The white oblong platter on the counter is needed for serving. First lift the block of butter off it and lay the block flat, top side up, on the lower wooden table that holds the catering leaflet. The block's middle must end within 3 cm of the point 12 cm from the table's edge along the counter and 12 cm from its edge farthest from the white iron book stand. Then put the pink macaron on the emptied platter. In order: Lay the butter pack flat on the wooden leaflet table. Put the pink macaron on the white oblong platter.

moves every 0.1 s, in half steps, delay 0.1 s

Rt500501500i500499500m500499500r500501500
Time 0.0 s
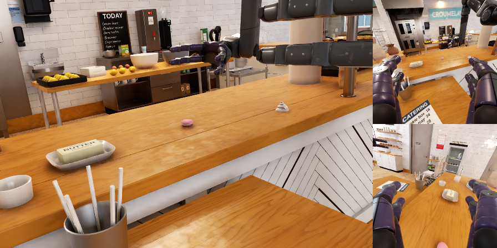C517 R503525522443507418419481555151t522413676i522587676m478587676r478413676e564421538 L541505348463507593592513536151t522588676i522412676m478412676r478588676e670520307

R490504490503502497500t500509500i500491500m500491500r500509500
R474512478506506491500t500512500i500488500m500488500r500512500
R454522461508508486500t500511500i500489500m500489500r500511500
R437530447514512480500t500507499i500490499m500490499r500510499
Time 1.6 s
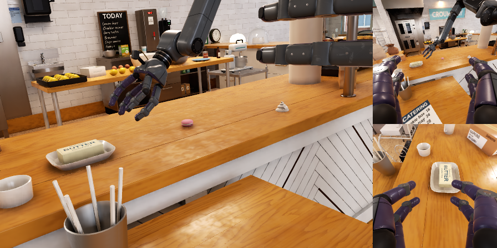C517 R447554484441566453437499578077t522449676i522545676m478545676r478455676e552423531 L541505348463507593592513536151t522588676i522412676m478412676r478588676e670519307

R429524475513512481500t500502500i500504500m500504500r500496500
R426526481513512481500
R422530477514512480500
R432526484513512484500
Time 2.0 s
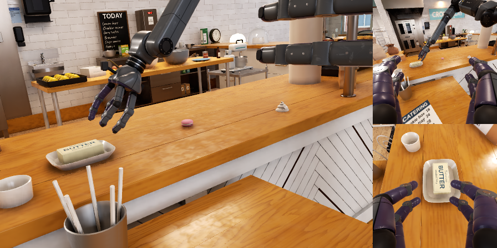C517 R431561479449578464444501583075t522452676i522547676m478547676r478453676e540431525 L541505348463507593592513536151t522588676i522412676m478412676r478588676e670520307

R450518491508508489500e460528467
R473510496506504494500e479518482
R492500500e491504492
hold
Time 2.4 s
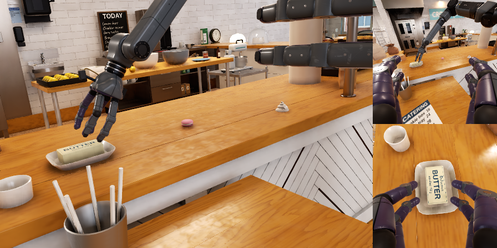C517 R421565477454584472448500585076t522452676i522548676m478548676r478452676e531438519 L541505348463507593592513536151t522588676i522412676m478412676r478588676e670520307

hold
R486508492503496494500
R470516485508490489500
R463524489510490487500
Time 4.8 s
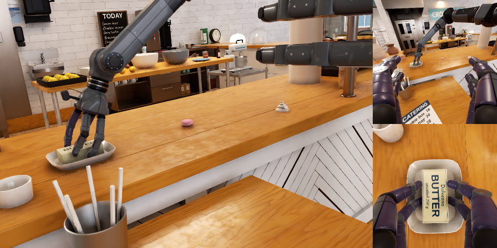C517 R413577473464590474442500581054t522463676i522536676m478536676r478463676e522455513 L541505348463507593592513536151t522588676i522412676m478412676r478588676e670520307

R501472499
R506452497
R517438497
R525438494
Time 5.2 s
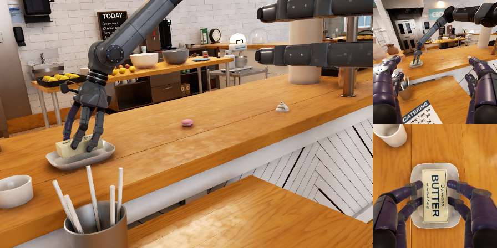C517 R414570472464590474442500581052t522464676i522536676m478536676r478464676e524452515 L541505348463507593593513536151t522588676i522412676m478412676r478588676e670520307

R525450491
R518470493
R507488496
hold
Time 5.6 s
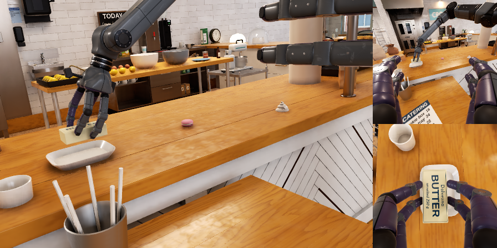C517 R419561471463589474442500581052t522464676i522536676m478536676r478464676e528444519 L541505348463507593592513536151t522588676i522412676m478412676r478588676e670520307

hold
hold
R503496500
R504496499
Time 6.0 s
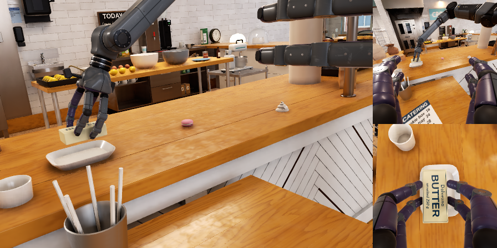C517 R418561471464590474442500581052t522464676i522536676m478536676r478464676e528444519 L541505348463507593593513536151t522588676i522412676m478412676r478588676e670520307

R517498488500496500500e503488497
R537498477501490499500e507480499
R560498461501484499500e513468498
R579498448501480499500e518460498
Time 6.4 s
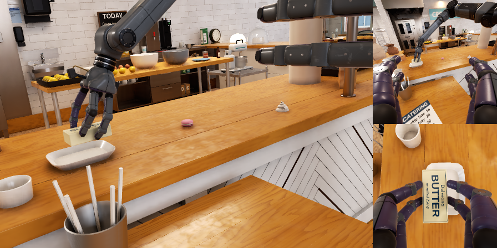C517 R424562467466590473438500578052t522464676i522536676m478536676r478464676e529441519 L541505348463507593593513536151t522588676i522412676m478412676r478588676e670520307

R587500442501480499500
R590500440503478497500
R591500441503478497500
R588502441503478497500
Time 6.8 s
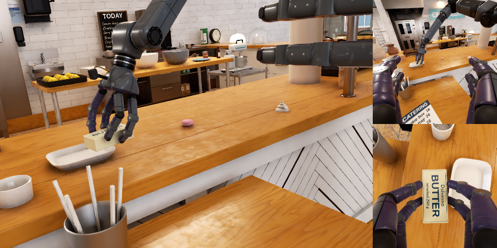C517 R443562454471591469426499567052t522464676i522536676m478536676r478464676e533432517 L541505348463507593593513536151t522588676i522412676m478412676r478588676e670520307

R588502441503476497500e508464474
R591500441503476497500e510464470
R591500441501478499500
R591502441500478497500e508482486
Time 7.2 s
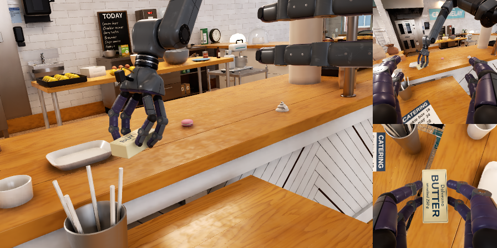C517 R463562441478592467416499554052t522464676i522536676m478536676r478464676e535423510 L541505348463507593593513536151t522588676i522412676m478412676r478588676e670520307

R591506444501478496500e504500510
R593510451503478497500e500512523
R596518459500478497500e498526537
R599526465499480499500e495550557
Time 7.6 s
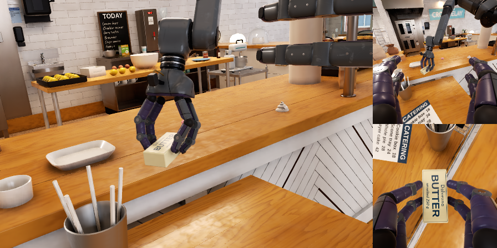C517 R483564430485593466408499539052t522464676i522536676m478536676r478464676e536420508 L541505348463507593592513536151t522588676i522412676m478412676r478588676e670519307

R594534475497482500500e495566568
R589538486494486500500
R589546498494488500500e501580568
R591554507493488501500e506586565
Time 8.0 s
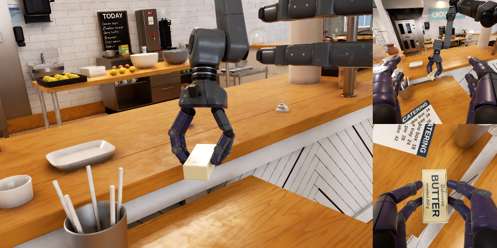C517 R504572425489592462404500528052t522464676i522536676m478536676r478464676e535433521 L541505348463507593592513536151t522588676i522412676m478412676r478588676e670520307

R588560513493486501500
R588562516494486500500
R578562515494490500500
R562560513494492500500
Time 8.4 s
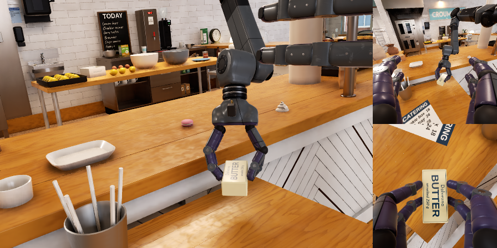C517 R523586427492590458402500518052t522464676i522536676m478536676r478464676e538453535 L541505348463507593592513536151t522588676i522412676m478412676r478588676e670519307

R541558512
R521552510
R510542507
R503528503
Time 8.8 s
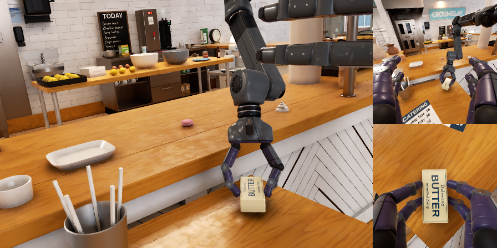C517 R531598430493589456401500516052t522464676i522536676m478536676r478464676e542469542 L541505348463507593592513536151t522588676i522412676m478412676r478588676e670519307

R500514500
R500504500
hold
hold
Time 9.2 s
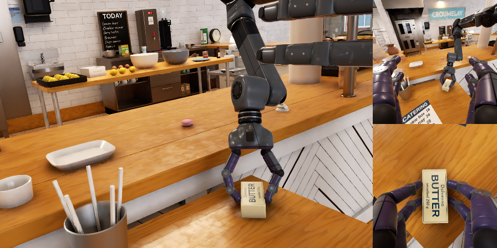C517 R531601430493589456401500516052t522464676i522536676m478536676r478464676e544475543 L541505348463507593592513536151t522588676i522412676m478412676r478588676e670519307

Rt500505499
R500502500t500502499i500496499m500496499r500504499
Rt500499500i500501500m500501500r500499500
Rt500498500i500502500m500502500r500498500
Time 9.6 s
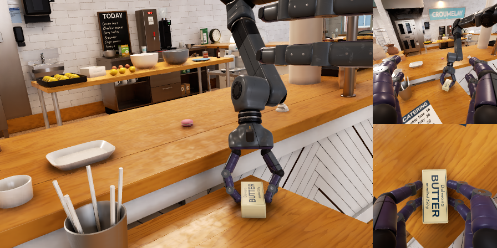C517 R531601430493589456401500516053t522464676i522536676m478536676r478464676e544475543 L541505348463507593592513536151t522588676i522412676m478412676r478588676e670519307

Rt500497500i500503500m500503500r500497500
Rt500497500i500504500m500504500r500496500
Rt500494500i500507500m500507500r500493500
Rm500508500r500492500
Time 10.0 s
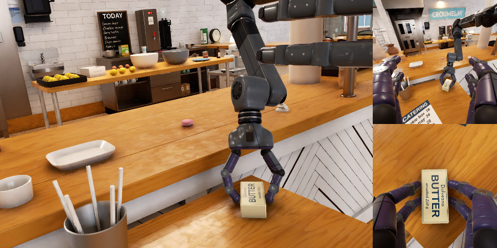C517 R531601430493590456401500516061t522460676i522540676m478539675r478461675e544475543 L541505348463507593592513536151t522588676i522412676m478412676r478588676e670519307

Rm500507500r500493500
Ri500501500m500506500r500494500
Rm500504501r500496501
R499486499
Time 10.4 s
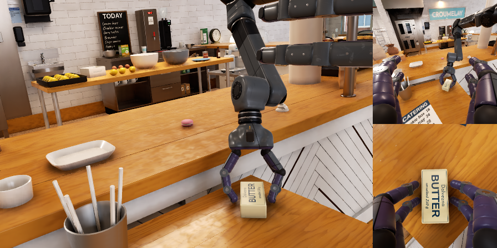C517 R531601430493590456401500516069t522456676i522544676m478546675r478454675e544475543 L541505348463507593592513536151t522588676i522412676m478412676r478588676e670519307

R497464497499500501500
R487442496496500501500m500498500r500502500
R476424496494500500500m500497500r500504500
R458420498494498500500m500497500e490378462
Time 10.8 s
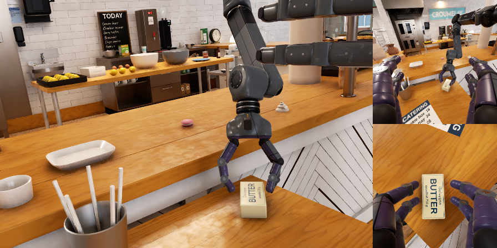C517 R529592429492589454401500516069t522456676i522544676m478547676r478452676e541465541 L541505348463507593592513536151t522588676i522412676m478412676r478588676e670519307

R438424498494498500500m500498500e495384456
R426428501494500500500e502390452
R424428507494500500500
R427434521496502501500
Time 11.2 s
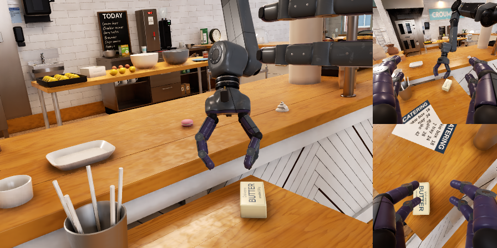C517 R515575429492587451401500516069t522456676i522544676m478545676r478455676e540439532 L541505348463507593592513536151t522588676i522412676m478412676r478588676e670519307

R431440536494506503500
R443452556496514501500
R456464571497526500500
R468478578499532501500
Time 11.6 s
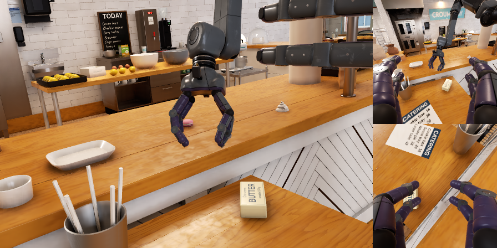C517 R501562438488585449403500524069t522456676i522544676m478545676r478455676e547421525 L541505348463507593592513536151t522588676i522412676m478412676r478588676e670519307

R477488584500534503500
R484494588499534501500
R488496586499534501500
R488498586501536501500
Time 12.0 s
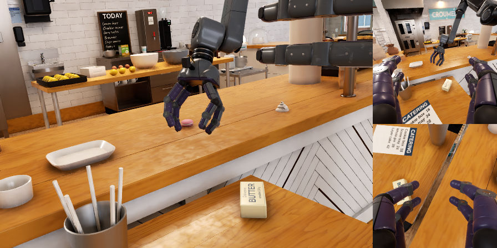C517 R496559457474584452412500548069t522456676i522544676m478545676r478455676e561421536 L541505348463507593593513536151t522588676i522412676m478412676r478588676e670519307

R488498586501536501500
R488498586500534500500
R485498586500534500500
R487498588501534501500
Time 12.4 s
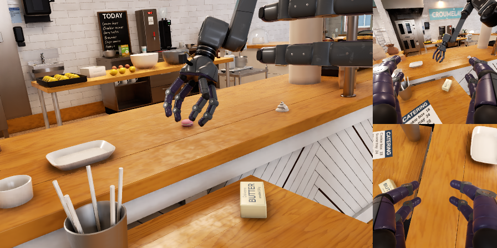C517 R492559477462584461428499569069t522456676i522544676m478545676r478455676e576425547 L541505348463507593592513536151t522588676i522412676m478412676r478588676e670519307

R490498588500534503500e561520523
R492498588499536501500e558518521
R495500588500534500500e557522519
R498502588500534500500e558526518
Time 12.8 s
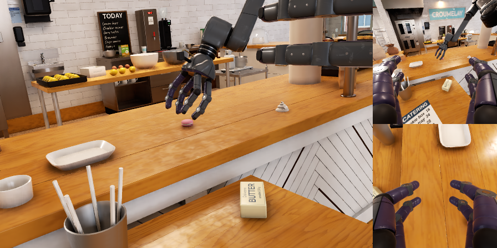C517 R490558496452583471448499586069t522456676i522544676m478545676r478455676e590429552 L541504348463507593593513536151t522588676i522412676m478412676r478588676e670520307

R501504588500534500500e555528515
R505504586501534501500e557528514
R511506586500536503500e558530512
R515508585499534501500e555532509
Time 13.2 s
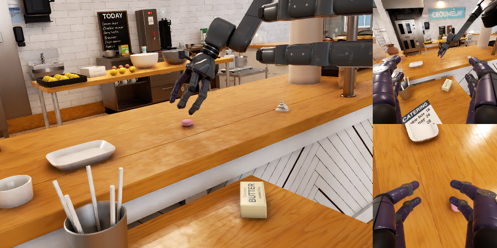C517 R490559516446582485472500596069t522456676i522544676m478545676r478455676e602435556 L541505348463507593593513536151t522588676i522412676m478412676r478588676e670520307

R516510583500534500500e551532508
R516510569500528500500
R513508549500520500500
R507504530501512501500
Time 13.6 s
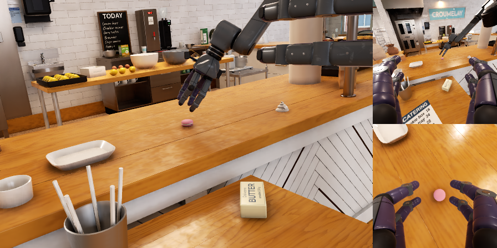C517 R494561533443582496494501600069t522456676i522544676m478545676r478455676e614441557 L541505348463507593592513536151t522588676i522412676m478412676r478588676e670519307

hold
hold
hold
R497502500
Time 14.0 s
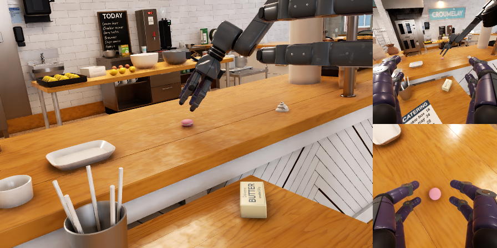C517 R494562535442582499498500600069t522456676i522544676m478545676r478455676e616443558 L541505348463507593592513536151t522588676i522412676m478412676r478588676e670519307

R489518500
R480538500
R476554499
R475560500
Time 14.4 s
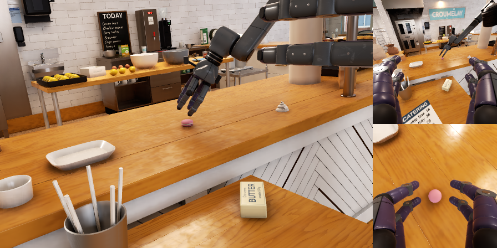C517 R491567535442582499498500600069t522456676i522544676m478545676r478455676e614448559 L541505348463507593592513536151t522588676i522412676m478412676r478588676e670519307

R483550500
R494534500
R503516500
hold
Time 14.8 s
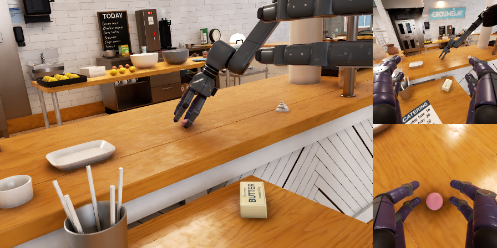C517 R488577535442582499498500600069t522456676i522544676m478545676r478455676e609459562 L541505348463507593592513536151t522588676i522412676m478412676r478588676e670519307

hold
hold
Rt500504500i500496500m500496500r500504500
Rt500512500i500488500m500488500r500512500
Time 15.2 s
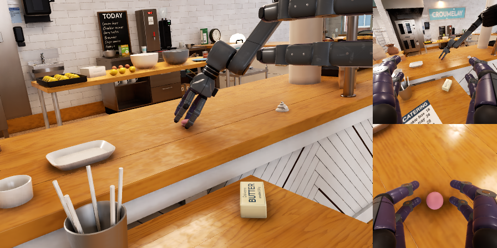C517 R488577535442582499498500600069t522456676i522544676m478545676r478455676e610460562 L541505348463507593592513536151t522588676i522412676m478412676r478588676e670519307

Rt500512500i500488500m500488500r500512500
Rt500512500i500488500m500488500r500513500
Rt500502500i500497500m500496499r500504499
Rt500510498i500486497m500484496r500516496
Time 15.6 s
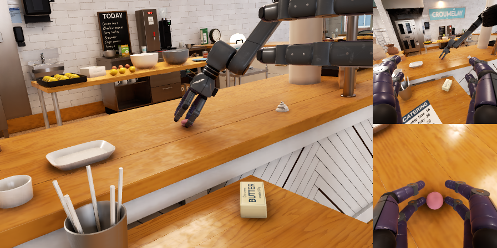C517 R488577535442582499498500600042t522470676i522531676m478532676r478469676e610460562 L541505348463507593592513536151t522588676i522412676m478412676r478588676e670519307

Rt500504500i500496500m500495500r500505500
Rt500501500i500500501m500500501r500500501
Rt500505498i500492497m500488496r500513496
R500500500t500514495i500479492m500476491r500524491
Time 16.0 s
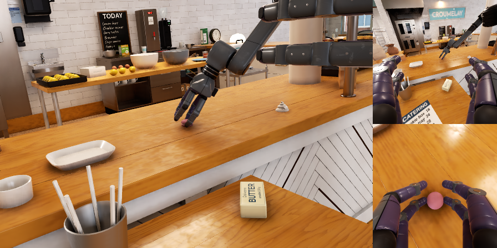C517 R488577535442582499498500600033t522474675i522526676m478529676r478472676e609459562 L541505348463507593592513536151t522588676i522412676m478412676r478588676e670519307

Rt500514495i500479492m500475491r500525491
Rt500506498i500490497m500479493r500521493
R500496500t500488505i500517507m500498501r500500501
R499480499
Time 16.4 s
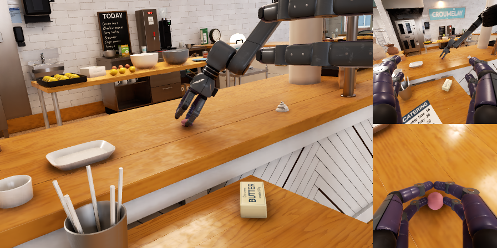C517 R488577535442582499498500600001t522487671i522507669m478527675r478474675e609459562 L541505348463507593592513536151t522588676i522412676m478412676r478588676e670519307

R497462497m500497501r500501501
R489448489m500496500
R479444482m500495499r500504499
R477454480m500495499
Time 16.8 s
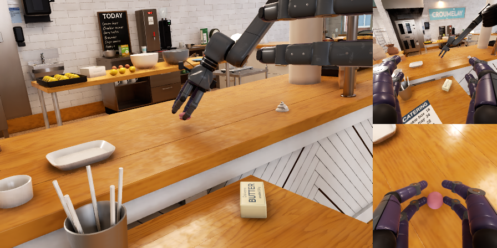C517 R486568534442582499498500600031t522475676i522525676m478528677r478471677e609453561 L541505348463507593592513536151t522588676i522412676m478412676r478588676e670519307

R483470486m500495499r500505499
R490486493m500494499r500505499
Rr500506499
R501498501m500494498
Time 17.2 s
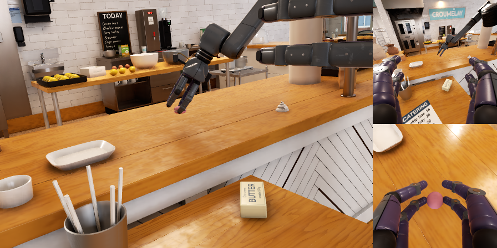C517 R483563531443582499498500600032t522475676i522525676m478528677r478472677e607448560 L541505348463507593592513536151t522588676i522412676m478412676r478588676e670519307

Rm500493498r500507498
hold
Rm500493498r500508498
R489500492m500493497r500508498
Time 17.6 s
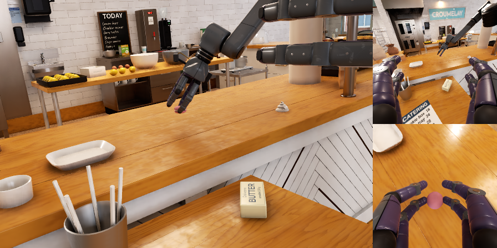C517 R483563531442582499498500600032t522475676i522525676m478527677r478472677e607448560 L541505348463507593592513536151t522588676i522412676m478412676r478588676e670519307

R471500478500498500500m500492497e460498500
R451498461500492500500r500509497e441500501
R434498444500490500500e426512501
R422498437500490500500e421522501
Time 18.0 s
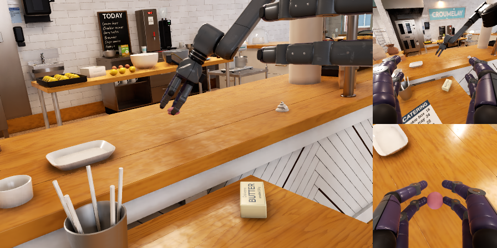C517 R476562525442582497494500600032t522475676i522526676m478527676r478473676e600449561 L541504348463507593592513536151t522588676i522412676m478412676r478588676e670520307

R420498433500488500500m500491497r500509497e415526495
R420498433500488500500r500510497e416526491
R420496433500488500500m500490497e418530487
R417496433500488500500
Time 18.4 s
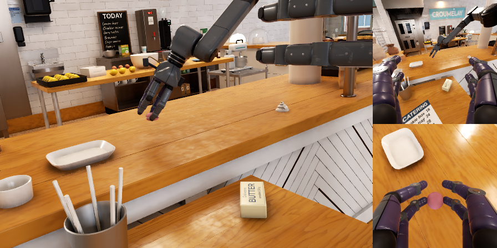C517 R458562511443582492485500599032t522475676i522526676m478528676r478473676e581454560 L541505348463507593592513536151t522588676i522412676m478412676r478588676e670520307

R417496433500488500500m500489497
R419498432501488501500r500510497
R417496433501488501500r500511497
R417496433500488500500m500488497
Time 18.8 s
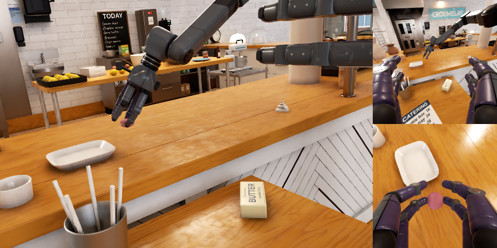C517 R440562495445582486476500597032t522475676i522526676m478527676r478473676e563461555 L541505348463507593592513536151t522588676i522412676m478412676r478588676e670520307

R419496434499488501500
R421498434500488503500
R423502436501488501500m500487497r500512497
R431514444501492501500
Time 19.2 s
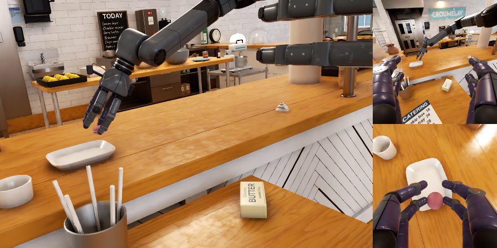C517 R422562481446582481467500594032t522475676i522526676m478527676r478473676e548471547 L541505348463507593592513536151t522588676i522412676m478412676r478588676e670520307

R449530458501496501500
R467542473m500487497r500513497
R481548487
R493544496m500486497
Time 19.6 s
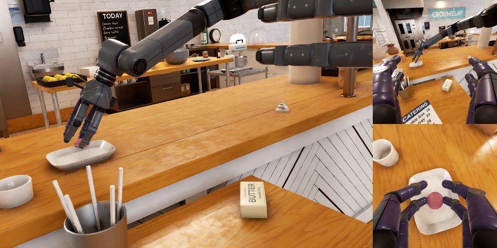C517 R411569472447582480464500593032t522475676i522526676m478527676r478473676e537480537 L541505348463507593592513536151t522588676i522412676m478412676r478588676e670520307

R497534500m500486496
R500520500499500501500r500514496
hold
hold
